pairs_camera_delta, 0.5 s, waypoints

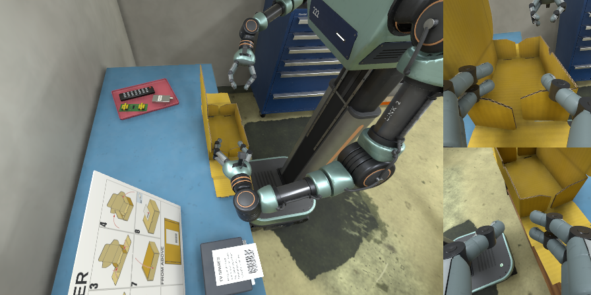R 79 -260 887, -15 99 -1, -99 -15 4, 30, tips 0 -24 146, 12 23 147, -12 22 147. L 29 -10 733, -18 -71 69, 97 0 25, 58, tips 0 39 146, 12 -37 146, -12 -36 146. Base. Camera 662, 6 -59 -81

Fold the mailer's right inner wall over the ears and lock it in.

R: position x=+20 y=+22 z=+87 rotation rx=-6.9 ry=+17.4 rz=+28.5 grip=+1 thumb thumb_x=+0 thumb_y=+0 thumb_z=+0 index index_x=+0 index_y=+0 index_z=+0 middle middle_x=+0 middle_y=+0 middle_z=+0 | L: position x=+4 y=+8 z=+9 rotation rx=-0.3 ry=+0.2 rz=-0.1 grip=+10 thumb thumb_x=+0 thumb_y=+9 thumb_z=+0 index index_x=+0 index_y=+0 index_z=+0 middle middle_x=+0 middle_y=-1 middle_z=+0 | base forward=+0 left=+0 turn_left=+0.0
